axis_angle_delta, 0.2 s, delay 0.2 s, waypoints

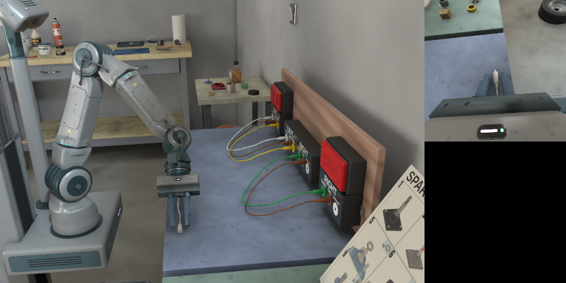R 409 -264 20, 0 -71 -71, -100 0 0, 26. Base. Camera 457 -1149 589, 5 93 -37, 100 -6 -4

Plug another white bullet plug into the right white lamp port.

position: 0.0 0.0 -0.4; rotation: 0.13 0.13 0.98 0.8
base: 0.0 0.0 0.0
